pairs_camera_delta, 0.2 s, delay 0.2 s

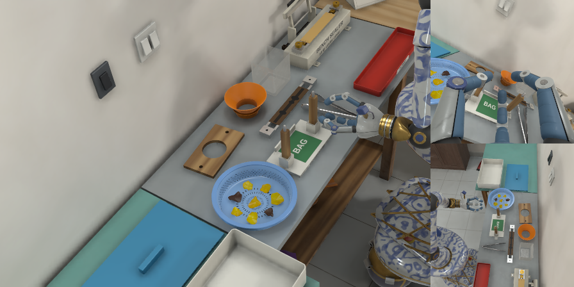R 301 -82 1533, -84 -24 49, 51 -66 56, 37, tips 0 -27 146, 23 13 146, -23 13 146. Base. Camera 1330, -12 -69 -72

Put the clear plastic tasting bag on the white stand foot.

position x=-4 y=-82 z=+63 rotation rx=-5.2 ry=+7.8 rz=-4.3 grip=+3 thumb thumb_x=+0 thumb_y=-1 thumb_z=+0 index index_x=+1 index_y=+1 index_z=+0 middle middle_x=-1 middle_y=+0 middle_z=+0 | base forward=+0 left=+0 turn_left=+0.0
